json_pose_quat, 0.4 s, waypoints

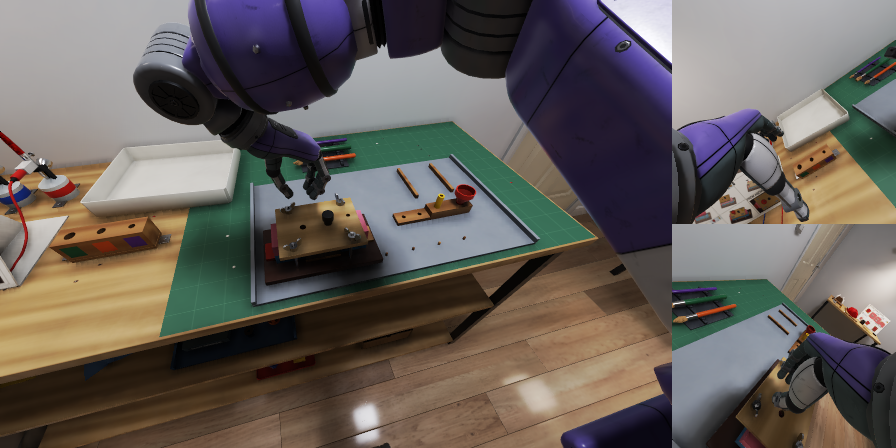R 518 -34 144, 1 0 -100, 20 -98 0, 21, tips 15 29 124, 21 65 125, 4 65 125, -12 65 122. L 477 353 328, 0 0 -100, -100 0 0, 96, tips 15 12 123, 21 -106 124, 4 -106 125, -13 -107 122. Base. Head -14 48. Camera 178 -19 420, 65 -16 -74, -24 -97 0
{"right": {"position": [0.518, -0.034, 0.144], "rotation": [0.000, 0.995, 0.101, 0.005], "gripper": 0.021, "thumb": [0.015, 0.029, 0.124], "index": [0.021, 0.065, 0.125], "middle": [0.004, 0.065, 0.125], "ring": [-0.012, 0.065, 0.122]}, "left": {"position": [0.477, 0.353, 0.328], "rotation": [0.001, 0.707, -0.707, 0.000], "gripper": 0.096, "thumb": [0.015, 0.012, 0.123], "index": [0.021, -0.106, 0.124], "middle": [0.004, -0.106, 0.125], "ring": [-0.013, -0.107, 0.122]}, "base": [0.000, 0.000, 0.000], "head": [-0.244, 0.837]}

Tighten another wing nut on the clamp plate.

{"right": {"position": [0.498, -0.052, 0.143], "rotation": [-0.001, 0.890, 0.456, 0.001], "thumb": [0.014, 0.030, 0.124], "ring": [-0.012, 0.064, 0.122]}, "left": {"rotation": [0.000, 0.707, -0.707, 0.000]}}
